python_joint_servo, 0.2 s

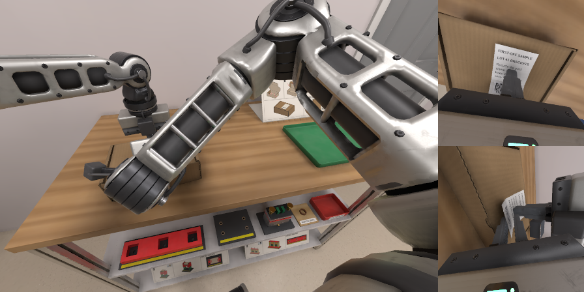R joints 112 4 -116 118 -132 88 36, 452 6 946, 84 -6 -54, 54 -3 84, 14. L joints 105 7 -106 70 -71 82 56, 502 3 938, 1 -1 -100, -6 -100 1, 0. Torso joints 350. Base. Head -22 40. Camera 118 -32 1233, 71 -29 -64, -38 -93 0
right.servo_j([1.947, 0.071, -2.029, 2.065, -2.311, 1.544, 0.633])
right.gripper.move(0.014)
left.servo_j([1.836, 0.131, -1.845, 1.225, -1.245, 1.433, 0.977])
left.gripper.move(0.000)
torso.move(0.350)
base.move(0.000, 0.000, 0.000)
head.move(-0.389, 0.699)

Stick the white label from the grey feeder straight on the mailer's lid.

right.servo_j([1.958, 0.070, -2.011, 2.089, -2.291, 1.565, 0.640])
left.servo_j([1.828, 0.128, -1.849, 1.221, -1.244, 1.433, 0.973])
head.move(-0.388, 0.699)
